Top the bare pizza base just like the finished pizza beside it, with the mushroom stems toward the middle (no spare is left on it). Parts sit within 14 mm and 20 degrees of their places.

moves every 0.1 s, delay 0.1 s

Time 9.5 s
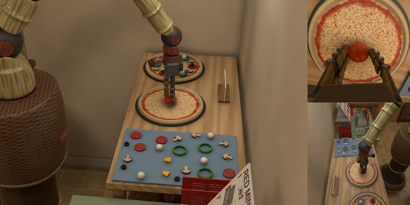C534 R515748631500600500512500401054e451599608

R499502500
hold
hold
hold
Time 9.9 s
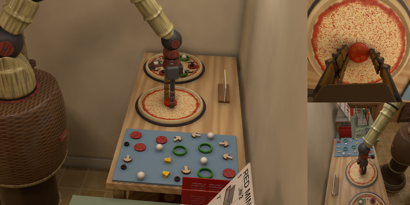C534 R515752631500600500512500401054e452600609

R499498499500500500507
hold
hold
R499498500
hold
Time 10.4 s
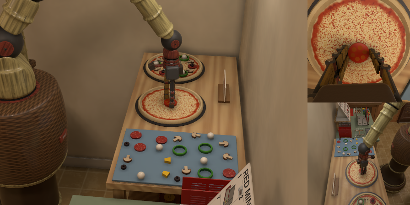C534 R515752631500600500512500401055e452600609

hold
R499496499
R499487499
R499476496
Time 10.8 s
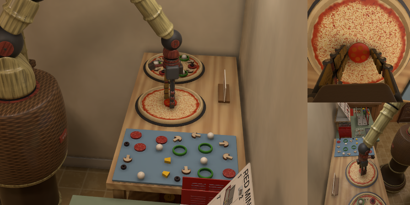C534 R515752631500600500512500401061e452600609

R500469484
R501470468
R503479454500501500500
R504489446500502500500
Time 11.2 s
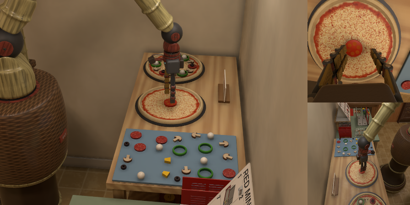C534 R515741625500600500512500401061e448593604

R504497443
R505498444499501500500
R504498444499502500500
R504498443
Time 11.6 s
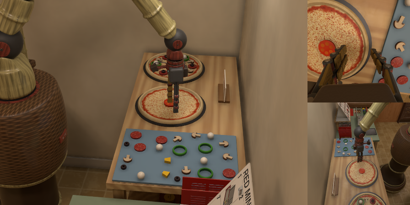C534 R518739602500600501510501401061e449590591

R504498442499501500500
R504499443499501500500
R504499443499502500500
R504498443
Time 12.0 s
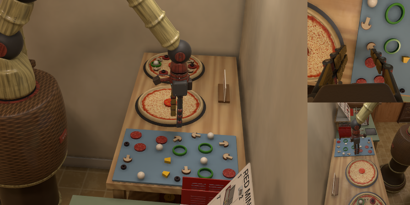C534 R520739578500600501508501400061e450590578

R504498443499501500500
R504498444499502500500
R504499443
R504500444
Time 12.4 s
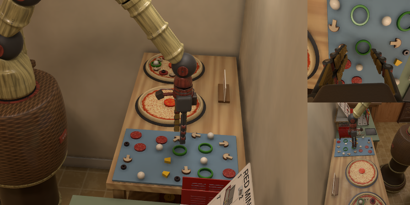C534 R522739554499600501506501400061e451593566

R503508447499501500500
R503515452499502500500
R502521467
R501522483499501499500
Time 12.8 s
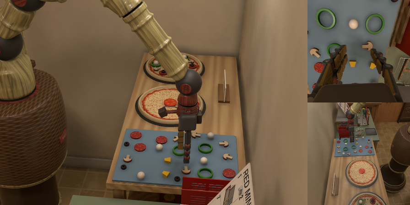C534 R524743532499600501504501400061e453598554

R500514495499501499500
R499503500
hold
hold
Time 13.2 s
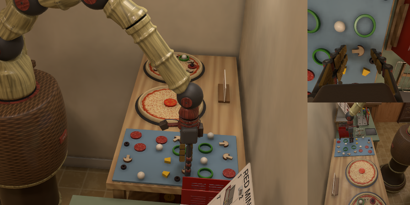C534 R525749527500600500502500400061e455603551

hold
hold
R500505500500500500483
R500511500
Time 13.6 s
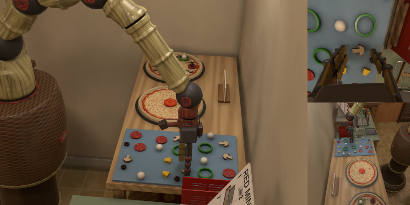C534 R524749527500600500502500400061e455603551

R499509500
R500502500
hold
hold
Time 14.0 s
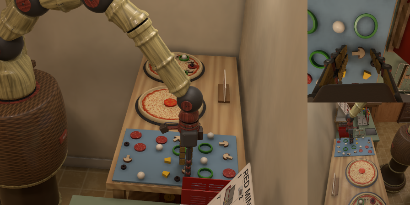C534 R525753527499600500502500400058e457606550

hold
hold
R499498500500500500489
hold
hold
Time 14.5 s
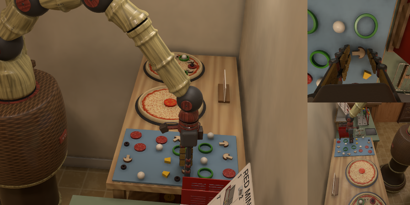C534 R525752527500600500502500400044e457606550

hold
hold
hold
R499497499
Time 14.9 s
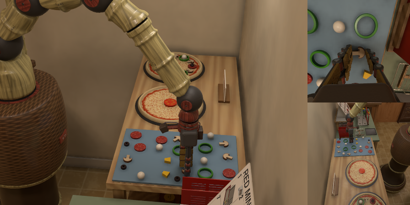C534 R525752527500600500502500400034e457606551

R499489499
R499479502
R497470514
R493468529500501500500
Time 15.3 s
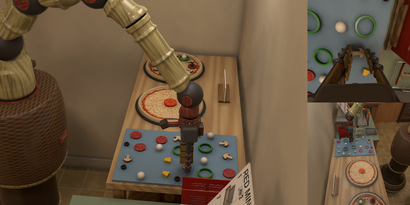C534 R525747528500600500502500400034e455603551

R492475543500502500500
R491487553500503500500
R491496557501503501500
R491498556501503501500
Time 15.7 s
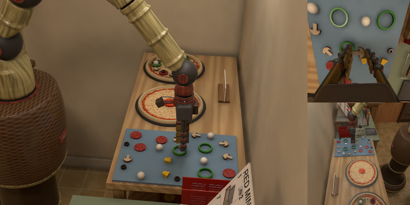C534 R522739547500600499499499400034e451594561

R490499556501502500500
R489499556501502500500
R489498556501503500500
R491498555501503500500
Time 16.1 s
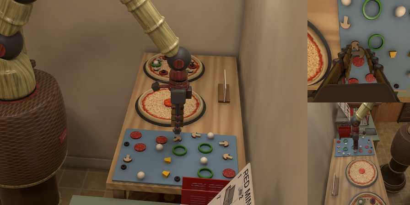C534 R518739568500600499496499400034e449590574

R490499556501503500500
R491499556501502500500
R490502554501502500500
R491507549501503500500
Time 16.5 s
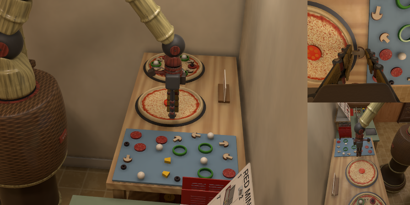C534 R514739595500600499492499400034e447589587

R493514536
R496516522501502500500
R497511509
hold
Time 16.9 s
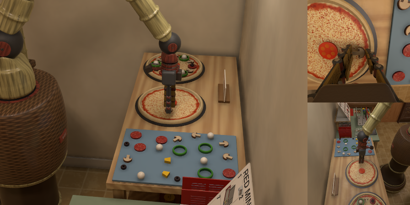C534 R512745609500600499488499401034e448592596

hold
hold
hold
hold
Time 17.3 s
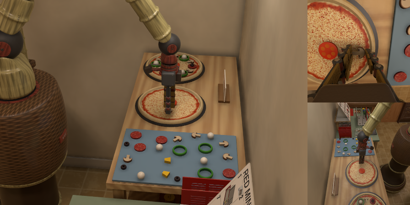C534 R512746609500600500488500401034e449593596

R500507500500499500500
R499514500500498500500
R498515499500498500500
R499509499
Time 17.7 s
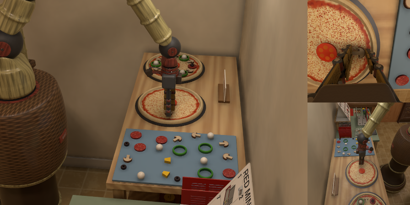C534 R512750609499600500490499401034e450595596

R498503499
hold
hold
hold
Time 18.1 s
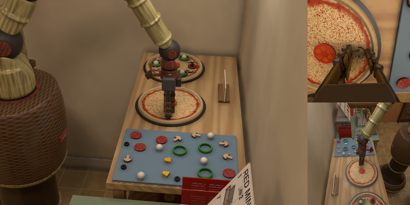C534 R512752609500600500490499400034e452597597

R500498499501500500506
hold
R499498499500500500500
hold
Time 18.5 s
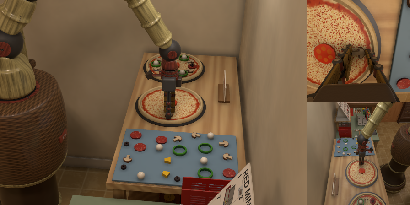C534 R512752609499600500490500400034e452597596

hold
hold
R499497500
R499487499
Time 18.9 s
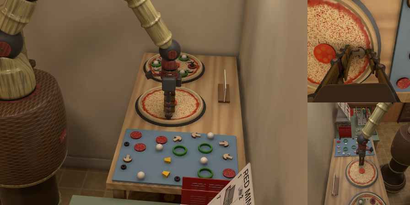C534 R512752609499600500491500400040e452597596

R497476497
R491469485
R482471471
R476479459500499500500
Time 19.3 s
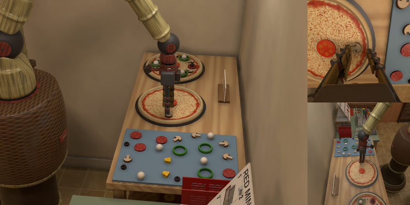C534 R510743605500600500491500400040e447591595

R473490452
R471497449
R472498449499499500500
R471499450499498500500
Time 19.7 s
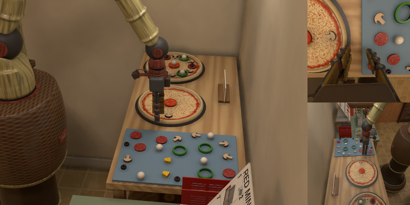C534 R500739588500600501491501400040e440583584

R471501450
R472508452499499501500
R475515456499499501500
R483521470
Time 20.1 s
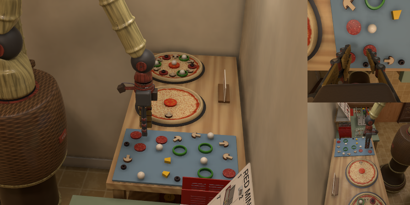C534 R489740567500600501493501400040e435581573

R490523484499499500500
R496515494
hold
R499499500
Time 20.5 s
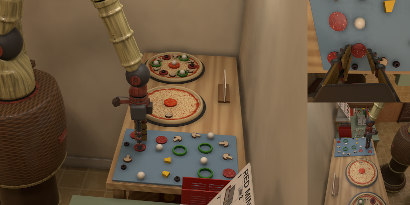C534 R484749559500600500495500400040e438585567

R498499500
hold
hold
R499499499500500500513
hold
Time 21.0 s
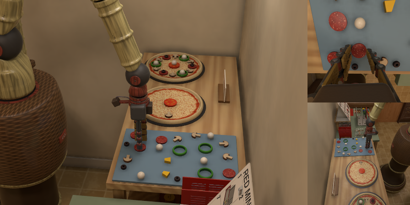C534 R484749559500600500495500400040e438585567

hold
hold
hold
hold
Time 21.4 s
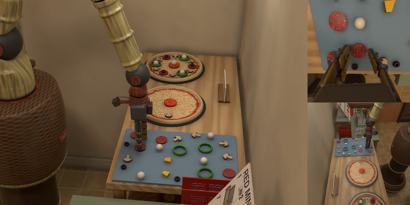C534 R484749559500600500495500400051e438585567

R499502499
R498509499
R498510499
R499505499
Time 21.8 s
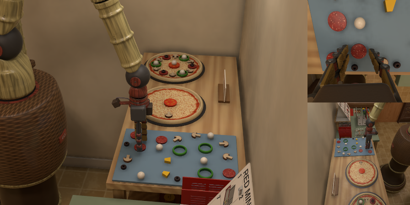C534 R484751559500600500495500400053e440587567

hold
hold
hold
hold
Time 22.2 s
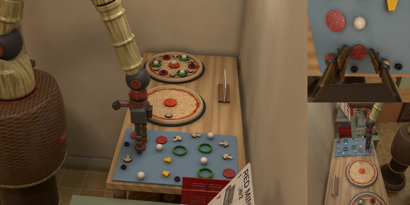C534 R484753559500600500495500400053e440588567

R499498500500500500489
hold
hold
R499499499
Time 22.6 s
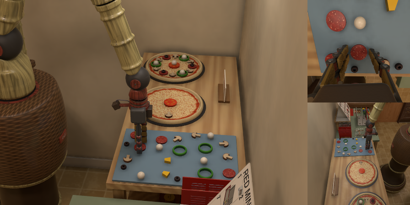C534 R484752559500600500495500400053e440588567

hold
hold
hold
hold
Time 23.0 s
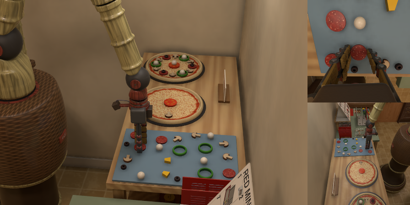C534 R484753559500600500495500400042e440588567

R498497499
R498489499
R500479502
R504470513500498500500
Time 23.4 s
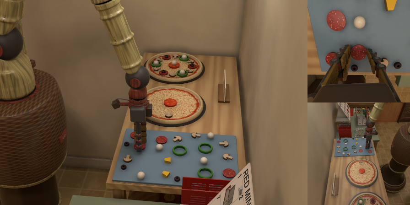C534 R484751559500600500495500400042e440587567

R506468526500495500500
R512476540500493500500
R515487549501492500500
R517495553501491501500
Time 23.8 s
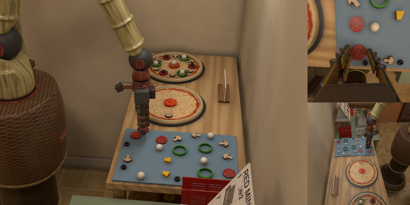C534 R488739571500600499502499400042e434580574

R517498553501491500500
R516499554501491500500
R515500553501491500500
R515502552501491500500
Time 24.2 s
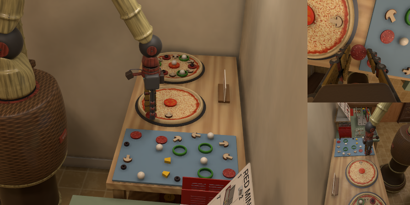C534 R494739591499600499513499401042e437582586

R514507548501491500500
R510513535501492499500
R506517521501493499500
R502512508
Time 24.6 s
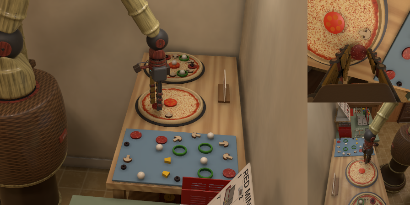C534 R501743612500600499527499404042e442587597

hold
hold
R498498499501500500500
hold
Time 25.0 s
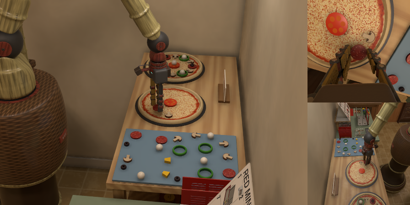C534 R501746613500600499529499404042e444589599

hold
R499499499
hold
R499506499
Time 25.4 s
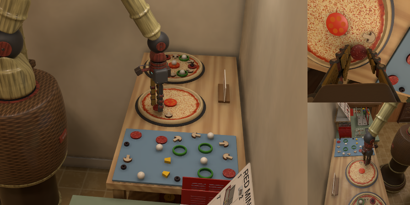C534 R501746613500600500529500404042e444589599

R499513499
R499515499
R500510500
hold
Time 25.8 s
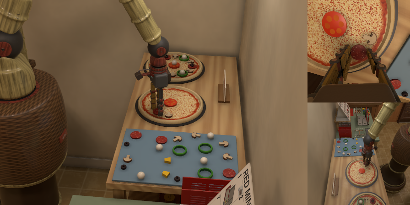C534 R501751613499600500529500404042e446593599

hold
R498498499
hold
hold
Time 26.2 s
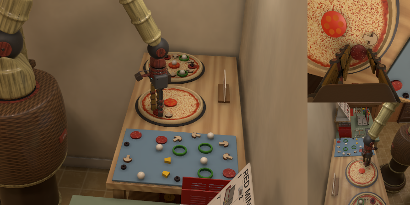C534 R501752613499600500529500404042e447594599

R500498499500500500511
hold
hold
R498498500
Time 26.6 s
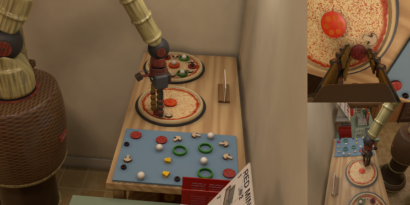C534 R502752613499600500529500404044e447594599

hold
hold
R499498499
R499489499
R499478498
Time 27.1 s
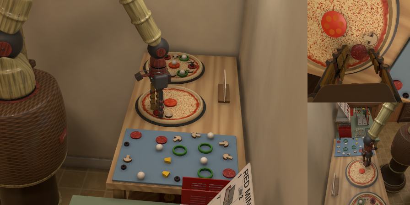C534 R501752613499600500529500404053e447594599

R500470488500499499500
R500470473500497500500
R501477459500496500500
R502488449500495500500
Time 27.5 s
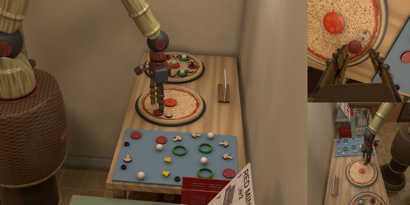C534 R502742608500600500531500405053e442586595

R502496446500495500500
R502499446499495501500
R501502447499495500500
R501507450499494500500
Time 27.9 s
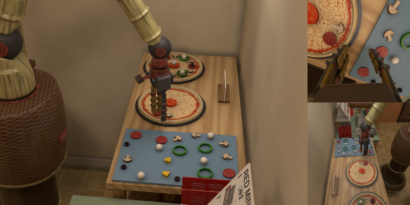C534 R503739589500600501537501407053e441584583

R500513461499495500500
R501516475499496500500
R500512489499497499500
R499505497
